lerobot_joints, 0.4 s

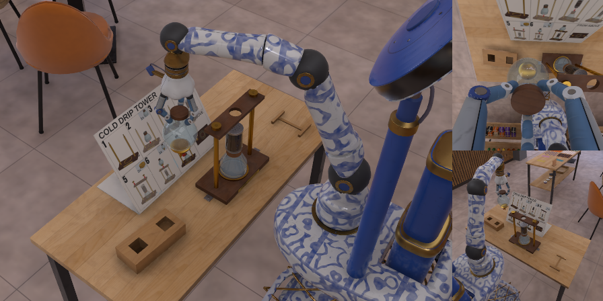R joints -10 20 11 71 -3 89 142, 513 146 396, 0 1 -100, -52 -85 -1, 39, tips 0 -26 146, 23 14 146, -25 14 146. Torso joints 471. Base. Camera -211 1041 1435, 38 -59 -71, -84 -55 1
{"j1.pos": -9.8, "j2.pos": 20.3, "j3.pos": 11.1, "j4.pos": 70.6, "j5.pos": -3.2, "j6.pos": 88.9, "j7.pos": 141.5, "grip.pos": 27, "thumb_x.pos": 0.0, "thumb_y.pos": -26.3, "thumb_z.pos": 145.5, "index_x.pos": 23.5, "index_y.pos": 13.6, "index_z.pos": 146.2, "middle_x.pos": -24.7, "middle_y.pos": 14.3, "middle_z.pos": 146.3, "t1.pos": 471.3, "forward.pos": 0.0, "left.pos": 0.0, "turn_left.pos": 0.0}

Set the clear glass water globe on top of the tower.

{"j1.pos": -2.4, "j2.pos": 17.6, "j3.pos": 7.9, "j4.pos": 64.4, "j5.pos": -1.8, "j6.pos": 98.4, "j7.pos": 131.7, "grip.pos": 17, "thumb_x.pos": 0.0, "thumb_y.pos": -0.1, "thumb_z.pos": 132.0, "index_x.pos": -11.3, "index_y.pos": -5.6, "index_z.pos": 123.4, "middle_x.pos": 10.3, "middle_y.pos": -5.6, "middle_z.pos": 123.9, "t1.pos": 471.4, "forward.pos": 0.0, "left.pos": -0.1, "turn_left.pos": 0.0}
